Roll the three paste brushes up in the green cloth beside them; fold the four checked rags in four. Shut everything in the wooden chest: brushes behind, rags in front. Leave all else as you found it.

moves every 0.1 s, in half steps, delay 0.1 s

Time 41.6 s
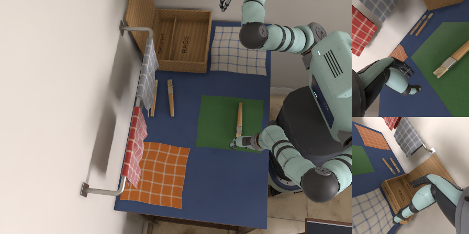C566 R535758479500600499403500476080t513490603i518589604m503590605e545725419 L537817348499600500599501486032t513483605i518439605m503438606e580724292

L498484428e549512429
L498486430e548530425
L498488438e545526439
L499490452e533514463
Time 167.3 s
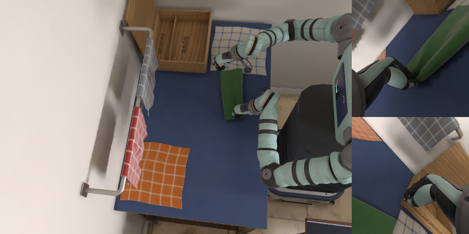C566 R519806437487599502402487513000t512534604i518542605m503540605e599799476 L540835391500600501600500496000t513470605i518458605m503459605e561795315

L499498464500502500500m501505498
L499498464498504500500
L501498464
L501496464500502500500
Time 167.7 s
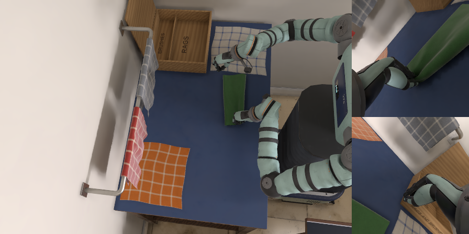C566 R519806437487599502402487513000t512535604i518542605m503541605e599799476 L540835383500600500600500493000t513470605i519459605m504460605e561794307

L499496464500502500500
L499498464500502500500
L501498464500502500500
L501498464500502500500
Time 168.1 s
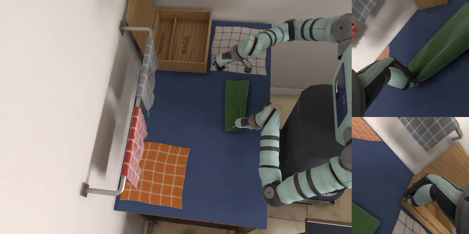C566 R519806437487599502402487513000t512535604i518542605m503541605e599799476 L540835376500600501600500492000t513470605i519459605m504460605e562793299

Rt500503499 L499498464500504500500e499484464
L499498464e499482464
L499498464e502484466
Rt501503499 L500498466500502498500
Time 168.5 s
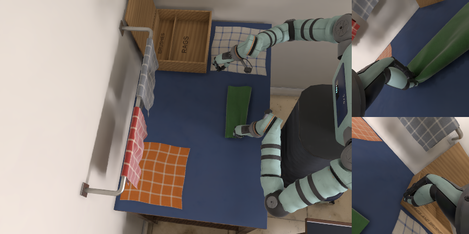C566 R519806437487599502402487513000t512535604i518542605m503541605e599799476 L539835367500600501599500490000t513470605i519459605m504460605e563790290

L502498467
L500498470498502500500
L501496476
L502498484500502500500
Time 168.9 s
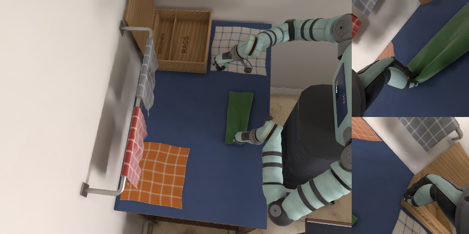C566 R519806437487599502402487513000t512535604i518542605m503541605e599799476 L539835362500600500599500488000t513470605i519459605m504460605e564787284

hold
hold
hold
hold
R502500502500496502500i500498499 L502494500
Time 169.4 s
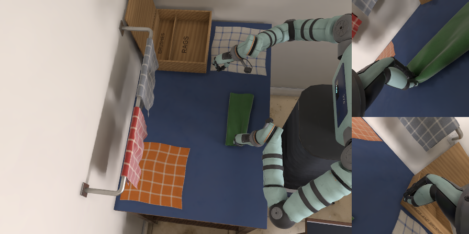C566 R519806437487599502402487513000t512535604i518542605m503541605e599799476 L539835361500600500599500488000t513470605i519459605m504460605e565787283

R504506503498490502500t501498500i500503500m500505500
R507512507499484504500t500489501i501514502m499514501 L500492500
R507518511499478506500t500483501i501518501m500517501 L500490500
R506524515497472506500i499516500m501513500 L502490500
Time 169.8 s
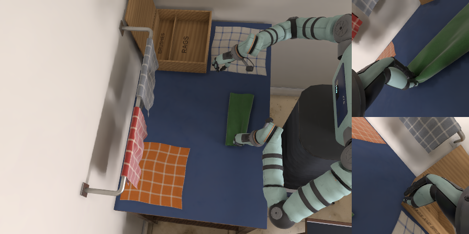C566 R520809438484599499401484501013t512526605i519553607m503552606e604798481 L539834361500600500599500488000t513470605i519459605m504460605e564787283

R506526517497470506500m501510500 L502488500
R508524515497472508500 L500488498
R508524515497472508500m500503500 L500488498
R508526515497470508500 L500488500
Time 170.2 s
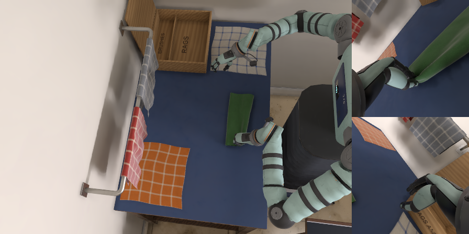C566 R521815442479598493404478480031t512518605i517562606m504562606e613796487 L539832361500600500599500488000t513470605i519459605m504460605e564786283

R506526515497470508500 L500488500
R506524515497470506500 L502488500
R508526515497470506500 L502488498
R508526515497470508500 L500490498
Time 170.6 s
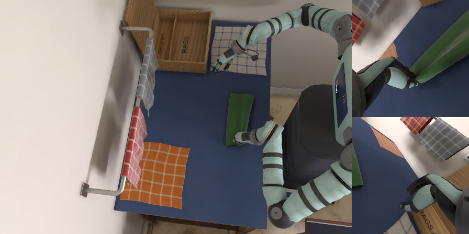C566 R522822445476596486413473459031t512517605i517562606m504562606e618792492 L539830361500600500599500488000t513470605i519459605m504460605e563785283

R506524515497472508500 L500490498
R506524515499474508500 L502488498
R506520513499474506500 L502490498
R503514510499480504500 L500492500
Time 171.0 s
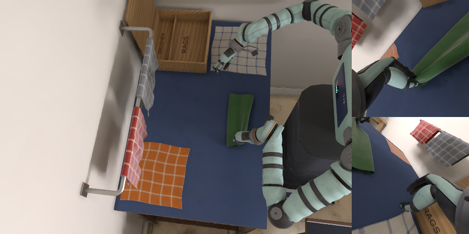C566 R523827448475595479425467442031t512517605i517562606m504562606e619789495 L539828361500600500599500488000t513470605i519459605m504460605e563785283

R502508504499488504500
L502494498
hold
R502496500
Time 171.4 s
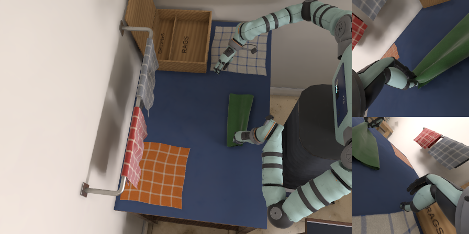C566 R523829449474594477429465439031t512517605i517562606m504562606e619790495 L539827361500600500599500488000t513470605i519459605m504460605e563784283

L502498500
hold
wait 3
R504498498
R503498496
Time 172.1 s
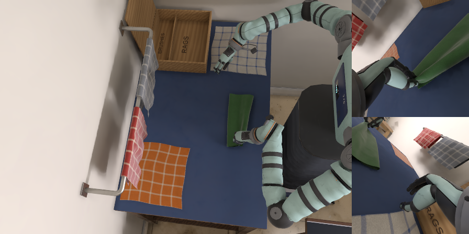C566 R523829449474594477429466439031t512517605i517562606m504562606e619790495 L539828361500600500599500488000t513470605i519459605m504460605e563784283

hold
hold
hold
R505496493502502498500
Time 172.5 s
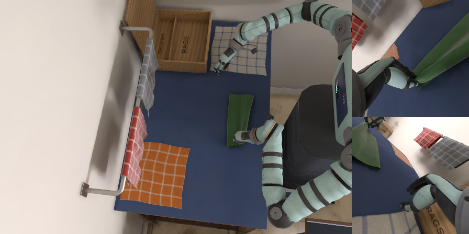C566 R523829449474594477429466439031t512517605i517562606m504562606e619790495 L539828361500600500599500488000t513470605i519459605m504460605e563784283

R510494487502508498500
R519490475503516496500
R526488464503520494500
R529486460503524492500
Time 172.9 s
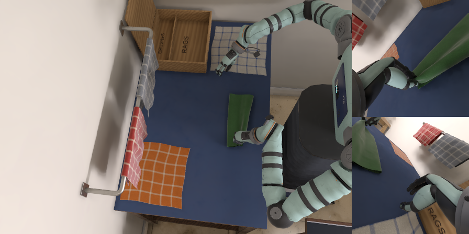C566 R526828444475595482422470446031t512517605i517562606m504562606e621790495 L539828361500600500599500488000t513470605i519459605m504460605e563784283

R531486458505528491500
R529486460505528491500
R529486460505528491500
R529486458505528491500
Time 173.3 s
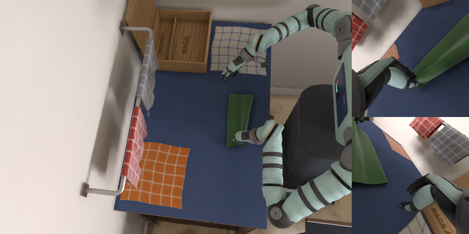C566 R533826436479597490410477463031t512517605i517562606m504562606e624798489 L539828361500600500599500488000t513470605i519459605m504460605e563784283

R531488460505528489500
R531492462503528490500
R534496463503526490500
R534500465502526488500
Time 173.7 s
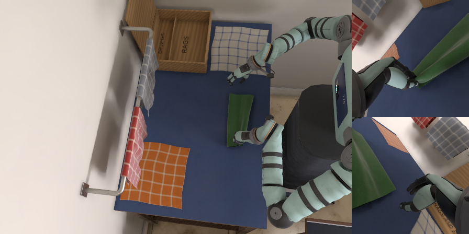C566 R540825428485599497403485483031t512517605i517562606m504562606e624807479 L539828361500600500599500488000t513470605i519459605m504460605e563784283

R536504467500526488500
R536506469500526488500
R536506467502526488500
R532506470502526488500
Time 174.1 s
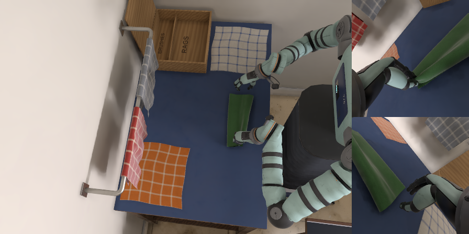C566 R548826421494600499400494503031t512517605i517562606m504562606e625815466 L539828361500600500599500488000t513470605i519459605m504460605e563784283

R531504472501524490500
R523502479501516492500
R515502488501510494500
R507500495
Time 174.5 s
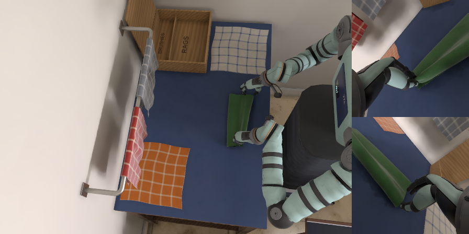C566 R553828416500600500401500517031t512517605i517562606m504562606e627819454 L539828361500600500599500488000t513470605i519459605m504460605e563784283

R504498498
hold
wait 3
R502498502
hold
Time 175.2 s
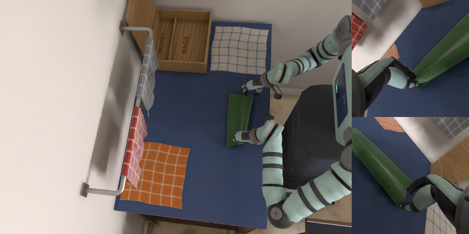C566 R553828416500600500401500517031t512517605i517562606m504562606e627820454 L539828361500600500599500488000t513470605i519459605m504460605e563784283

hold
hold
R500500500
R502504500500502500500
R504508499
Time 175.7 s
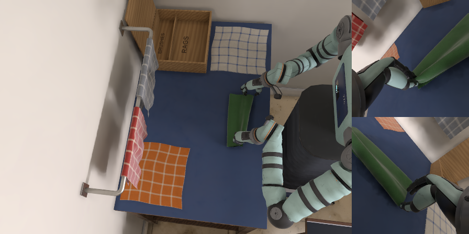C566 R553828416500600500402500518031t512517605i517562606m504562606e627820454 L539828361500600500599500488000t513470605i519459605m504460605e563784283

R504512498
R504516498500502500500
R504518499500504500500
R504516499
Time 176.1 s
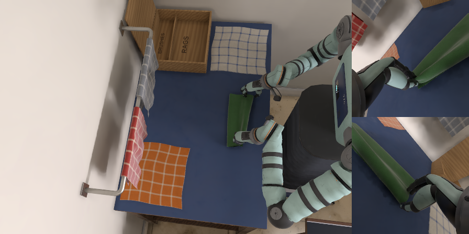C566 R554832416500600500402500520031t512517605i517562606m504562606e629819455 L539828361500600500599500488000t513470605i519459605m504460605e563784283

R504514499
R502510500500502500500
R502504498
hold
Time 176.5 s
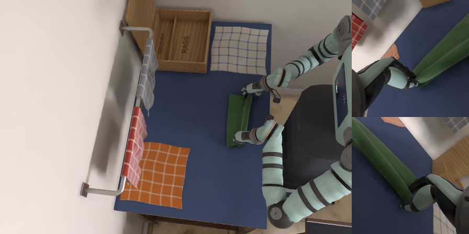C566 R554835416501600500402500521031t512517605i517562606m504562606e629819456 L539828361500600500599500488000t513470605i519459605m504460605e563784283

R502498500
hold
hold
R502502500
R502508500
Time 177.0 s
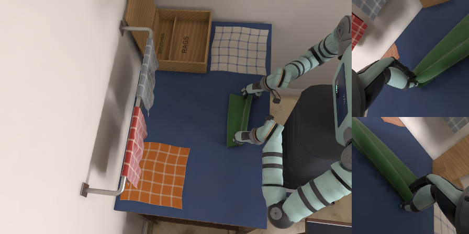C566 R554835416501600500402500521031t512517605i517562606m504562606e630819456 L539828361500600500599500488000t513470605i519459605m504460605e563784283

hold
hold
R502504502500500500500i501500500
hold
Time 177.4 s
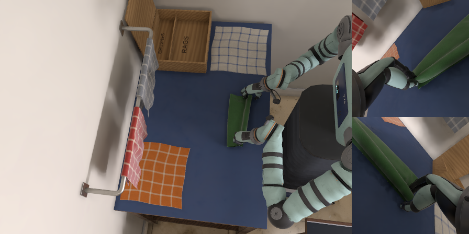C566 R554836416500600500402500521031t512517605i517562606m504562606e630819457 L539828361500600500599500488000t513470605i519459605m504460605e563784283

hold
R502502500t501503500i500498500m500498500
Rt501506500i500495500m500494500
Rt500506500
Rt500506500i500495500m500494500
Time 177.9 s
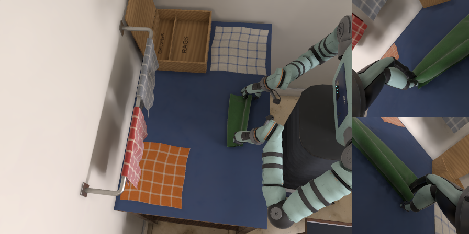C566 R554836416499600500402499521025t513521605i518560605m504558606e630819457 L539828361500600500599500488000t513470605i519459605m504460605e563784283

Rt500505500i500495500m500494500
Rt500505500i500494500m500494500
Rt500505500i500494500m500494500
Rt500505500i500494500m500494500
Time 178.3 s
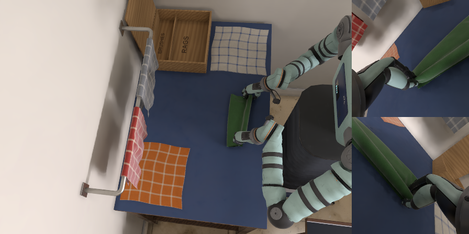C566 R554836416499600500402499521012t513528605i518555606m504550606e630819457 L539828361500600500599500488000t513470605i519459605m504460605e563784283

Rt500506500i500493500m500494500
Rt500506499i500493499m500494499
Rt500506499i500492499m500494499
Rt500505500i500499500m500494500
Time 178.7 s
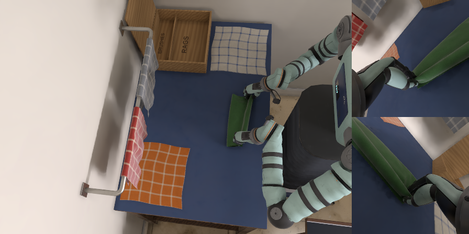C566 R554836416499600500402499521001t513533605i518550606m504544605e630819457 L539828361500600500599500488000t513470605i519459605m504460605e563784283

Rt500505500m500495500
Rt500506499
Ri500497499m500497498
Rt500509497i499493498m500496497
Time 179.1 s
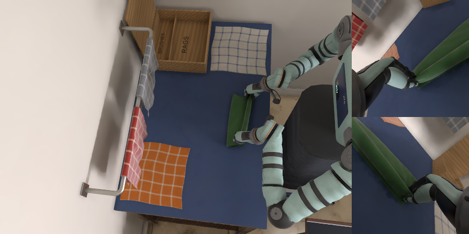C566 R554836416500600500402500521000t513535605i518549606m503541607e630819457 L539828361500600500599500488000t513470605i519459605m504460605e563784283

Rt500512495i499491497m500495497
Rt500512495
hold
hold
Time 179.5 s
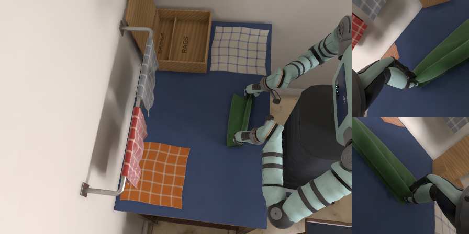C566 R554836416500600500402500521000t513537604i518548606m503538604e630819457 L539828361500600500599500488000t513470605i519459605m504460605e563784283

Rm501498499
hold
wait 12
R500500502t501513495i499490497e495496509 L502496500500500502500
R498496500500500500500t501516493i499488496m500496498e493496507 L500494500
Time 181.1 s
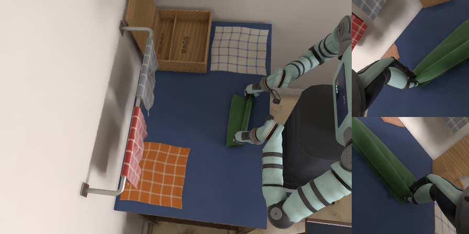C566 R554836416500600500402500521000t513537604i518548605m504538604e629819457 L539828361500600500599500488000t513470605i519459605m504460605e563784283

R496490501500498502500e492498503 L500492500500500502500
R494484501501498504500i499488495e492500501 L500490500501500504500
R494480501501498506500t502517493e490500501 L498488500501500506500
R492478501e488500500 L498488500501500506500
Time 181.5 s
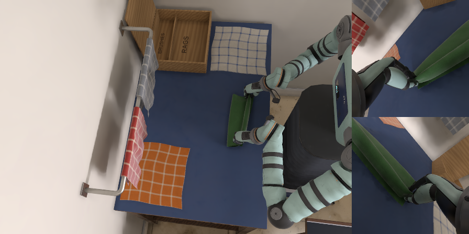C566 R552834416498600500402498520000t513537604i517548606m503537604e628819458 L538826361498600501599502488000t513470605i519459605m504460605e563784283

R492476501501498504500 L498488500501500504500
R492476501501498506500 L498488500501500504500
R492478501503498506500 L500488500501500506500
R492478501503498506500 L500488502501500506500
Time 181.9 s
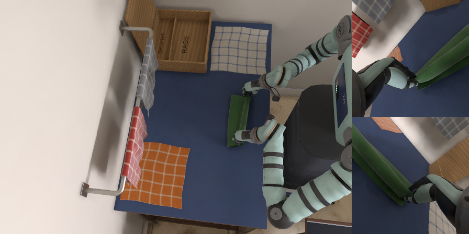C566 R550829416494600501402494518000t513537604i517548606m503537604e625819457 L537824361494600501599506488000t513470605i519459605m504460605e563784282

R492478501501498506500 L498488502501500506500
R490478501 L498488500
R490478501501498504500 L500488500501500504500
R492478499501498506500 L500488500501500506500
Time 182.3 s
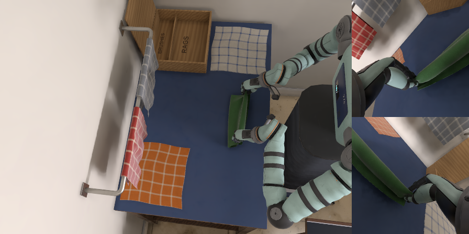C566 R548825416491600501402491517000t513537604i517548606m503537604e623818457 L536822361491600502599509488000t513470605i519459605m504460605e562784283

R494478499501498506500 L500488500501500506500e496492501
R494480501 L498490500501500504500
R494484501501500504500 L500492500
R496490501 L500494500500500502500
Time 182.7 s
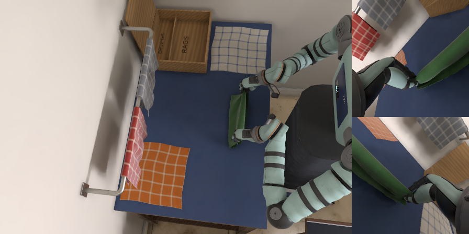C566 R546821416487599502402487516000t513537604i517548606m503537604e621818456 L535820361487599502598513488000t513470605i519459605m504460605e562783282

R500494500
hold
hold
hold
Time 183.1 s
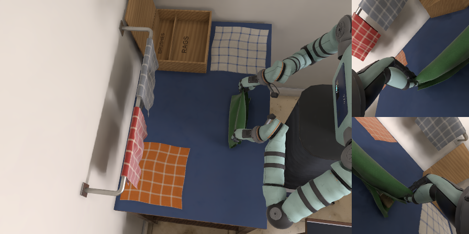C566 R545820416486599502402486516000t513537604i517548606m503537604e621818456 L535820361487599502598514488000t513470605i519459605m504460605e562783282

hold
L502496502
hold
hold
hold
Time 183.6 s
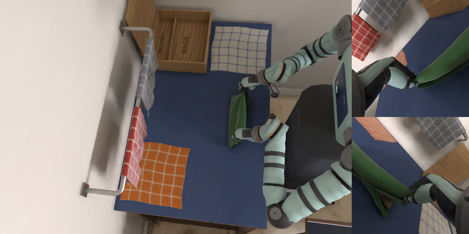C566 R545820416486599502402486516000t513537604i517548606m503537604e621818456 L535820361487599502598514488000t513470605i519459605m504460605e562783283

hold
R500496500 L504500499
R498494500500498500500 L506504499
R496492501 L508510501500500498500
R494492501 L510514501
R492490501500498500500 L510516499500500498500
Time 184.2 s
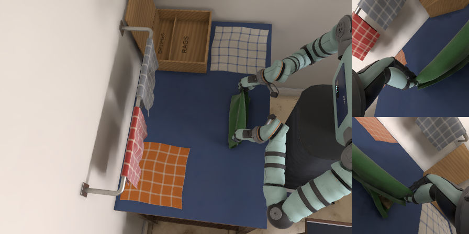C566 R544820416487599502402486515000t513537604i517548606m503537604e619818456 L536822361487599502598513488000t513470605i519459605m504460605e563784283

R492488501 L510518499499500496500
R492490499500498502500e485494506 L510518499
R492490499500498502500 L510518499500500498500
R492490501500498500500 L510516499500500498500
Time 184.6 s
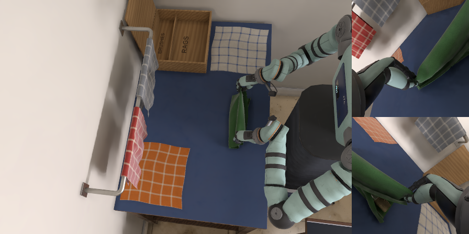C566 R542818416486599502402486513000t513537604i517548606m503537604e616817457 L538827361490599502599510488000t513470605i519459605m504460605e564786283

R494490501500498500500 L510514499500500498500
R496492501 L508512499500500498500
R498494500 L506506499500500498500
L504502499
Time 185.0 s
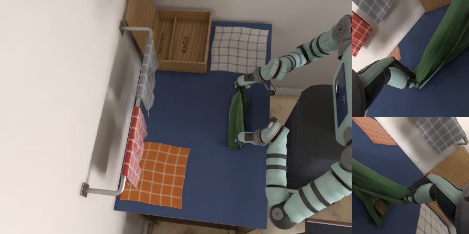C566 R540817416486599502402486512000t513537604i517548606m503537604e615816456 L540830361491600502599509488000t513470605i519459605m504460605e565788282

hold
hold
hold
Lt501482494i498510496m499503498
Lt500494497i499498500m499493500
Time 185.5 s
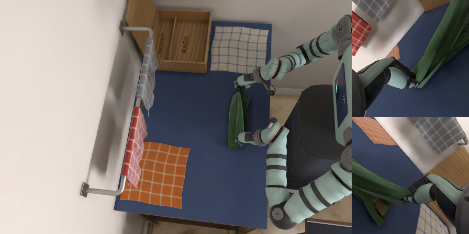C566 R540816416486599502402486512000t513537604i517548606m503537604e615816456 L540831361492600502599509488000t513470605i519458605m504460605e565788282

R500496500 Lt500507499i500486500m499485501
Lt500513499i500482500m500481501
Lt500515500i500482499m500486500
Lt500509500i500490499
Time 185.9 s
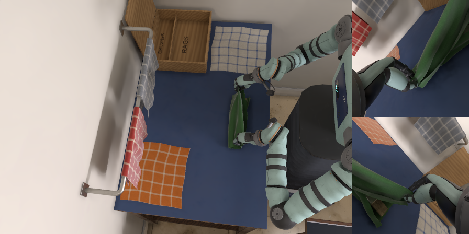C566 R540816416486599502402486512000t513537604i517548606m503537604e615816456 L540831361492600502599509488025t513479604i518443606m503442606e565788282

Lt500503500
hold
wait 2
R500496502
R498496502
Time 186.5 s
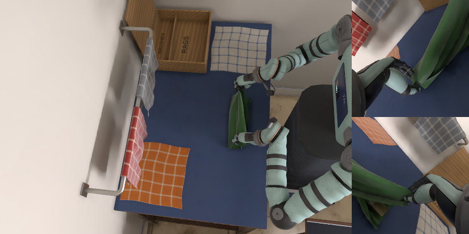C566 R540816416486599502402486512000t513537604i517548606m503537604e614816456 L540831361492600502599509488031t513482604i518439605m503439605e565788282

R498496500
hold
R498494500 L502494500
R496494501 L502492500500500502500
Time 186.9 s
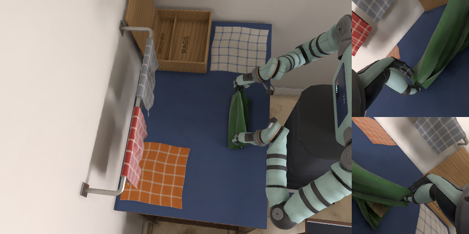C566 R539816417486599502402486512000t513537604i517548606m503537604e614816456 L540831361492600502599509488031t513482604i518439605m503439605e565788282

R496494499 L504488498501500506500
R496494499 L505482495501500508500e497494494
R494492499 L505480493501500508500
R492492499 L505478493501500508500
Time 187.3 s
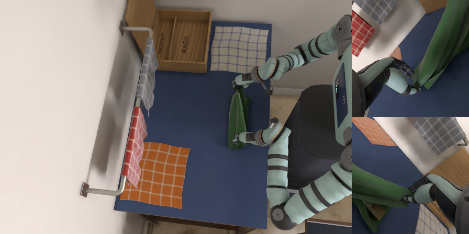C566 R538815416486599502402486512000t513537604i517548606m503537604e612816455 L540828360487599502598513488031t513482604i518439605m503439605e565787281

R492492499 L505478493501500508500
R492492499 L507478493501500510500
R490494499 L511482494501500510500
R488496500 L515486494501500510500
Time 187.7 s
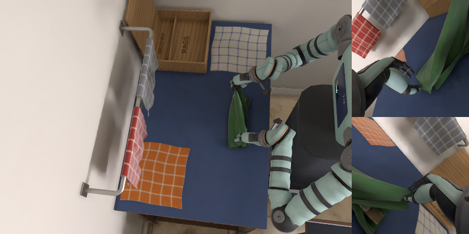C566 R535814416486599502402486512000t513537604i517548606m503537604e610816454 L541824359481598503597520488031t513482604i518439605m503439605e567787280

R486498500 L522490495500500512500
R484498500 L528492496500500512500
R484498502e485490510 L528494498502500512500e514514500
R486498502 L526494497502500512500e512512500
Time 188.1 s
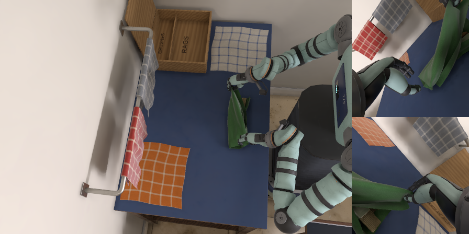C566 R531814416486599502402486513000t513537604i517548606m503537604e607814455 L546822357472596504595528488031t513482604i518439605m503439605e570791279

R488498502 L524494497501500510500e512512500
R492498501 L518498498e508510501
L510498501500500502500e504506501
R500498500 Le502502502
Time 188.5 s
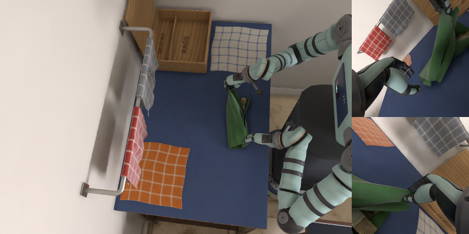C566 R529815416486599502402486513000t513537604i517548606m503537604e605813455 L550822357467594505594533488031t513482604i518439605m503439605e572793279

L502496500
hold
hold
L505500505501496504500t500496500i500504500m500504500
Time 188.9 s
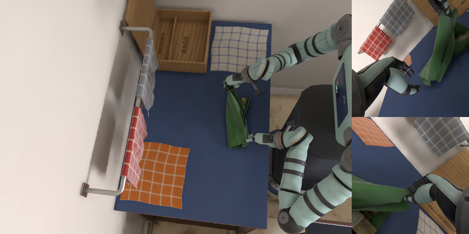C566 R529815416486599502402486512000t513537604i517548606m503537604e605813455 L550821357467594505593534488031t513482604i518439605m503439605e572793279

L507504511501492508500
L513510521499490510500t500499500i500502500m500501500
L516514528500486514500t500495499i500501500m500501500
L518516534500482518500t500499500
